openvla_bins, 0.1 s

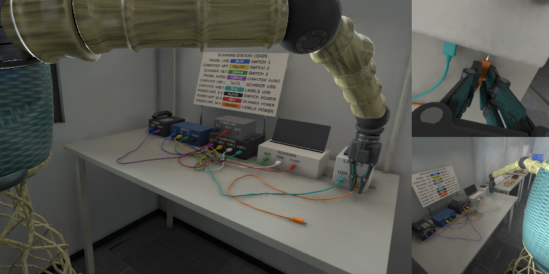R 491 156 855, -4 96 28, 79 20 -58, 10. Base. Camera 1188, 4 -96 -27

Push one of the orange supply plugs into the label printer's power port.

129 128 129 128 128 128 0 128 128 128
